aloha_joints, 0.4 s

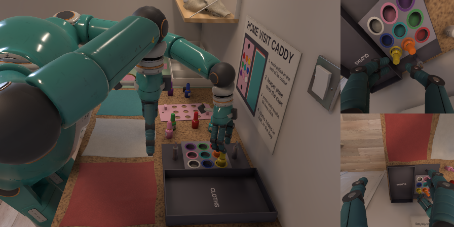R joints 99 91 -55 129 113 -98 -26, 353 -263 1051, 0 0 -100, 0 100 0, 126, tips 0 -75 146, 12 74 147, -12 74 147. L joints 109 11 -81 45 -90 76 109, 589 -110 881, 14 -8 -99, 62 78 2, 33, tips 0 26 146, 12 -25 147, -12 -25 146. Torso joints 442. Base. Camera 354 -786 1411, 7 85 -52, 100 -7 3
[1.899, 0.188, -1.407, 0.794, -1.578, 1.323, 1.907, 0.26, 0.000, 0.026, 0.146, 0.012, -0.025, 0.147, -0.012, -0.025, 0.146, 1.731, 1.593, -0.964, 2.250, 1.980, -1.703, -0.446, 1.00, 0.000, -0.075, 0.146, 0.012, 0.074, 0.147, -0.012, 0.074, 0.147, 0.442, 0.000, 0.000, 0.000]

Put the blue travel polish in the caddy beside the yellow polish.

[1.892, 0.358, -1.409, 1.049, -1.578, 1.350, 2.077, 0.27, 0.000, 0.026, 0.146, 0.012, -0.025, 0.147, -0.012, -0.025, 0.146, 1.731, 1.592, -0.964, 2.251, 1.980, -1.704, -0.445, 1.00, 0.000, -0.075, 0.146, 0.012, 0.074, 0.147, -0.012, 0.074, 0.147, 0.442, 0.000, 0.000, 0.000]
